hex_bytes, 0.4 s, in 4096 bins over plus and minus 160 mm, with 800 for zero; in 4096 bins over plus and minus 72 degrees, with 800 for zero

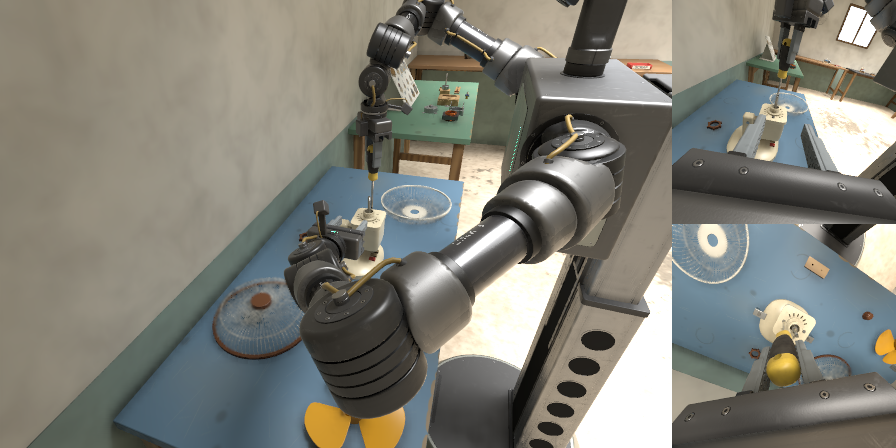R 87 400 925, 0 100 0, 37 0 -93, 33. L 19 457 700, 35 18 92, 93 0 -36, 50. Base. Camera 728, -2 55 84, 100 3 0

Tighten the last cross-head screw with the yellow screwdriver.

7FD8038018008018D5D1F8008008008008008008B1800800800
